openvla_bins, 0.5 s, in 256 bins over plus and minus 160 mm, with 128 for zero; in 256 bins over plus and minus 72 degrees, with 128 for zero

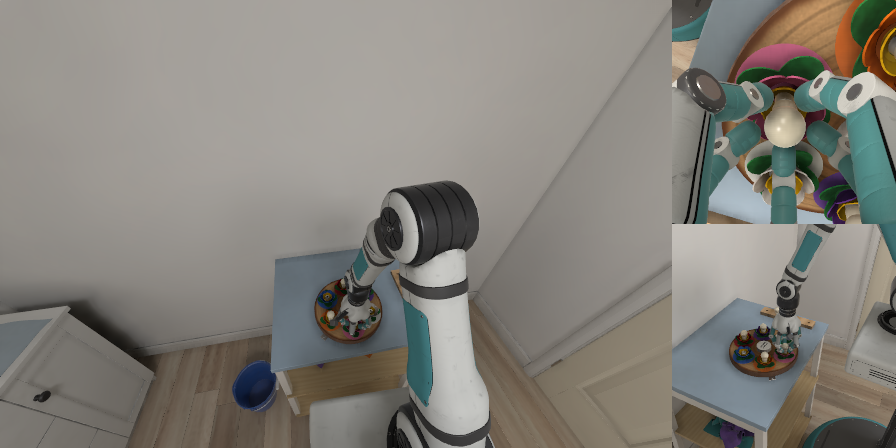R 67 360 824, 0 78 63, 23 -61 76, 34, tips 0 -25 146, 24 -8 147, 15 20 147, -15 20 147, -24 -8 146. Base. Camera 873, 0 -77 -63

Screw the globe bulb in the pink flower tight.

128 128 128 128 51 65 55 128 128 128 128 128 128 128 128 128 128 128 128 128 128 128 128 128 128
